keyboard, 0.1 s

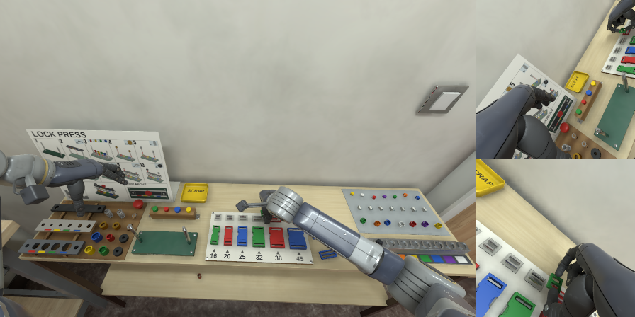R 93 634 372, 0 100 -6, -4 6 100, 10, tips 18 29 107, 18 64 108, 6 44 64, -10 42 58, -22 42 52. L -348 437 310, 0 100 0, -54 0 -84, 96, tips 15 12 123, 21 -106 124, 4 -106 125, -13 -107 122, -28 -104 102. Base. Camera 1481, 0 70 71, 100 0 0

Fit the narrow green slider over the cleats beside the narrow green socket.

R> a23 f1 w2 e1 x10
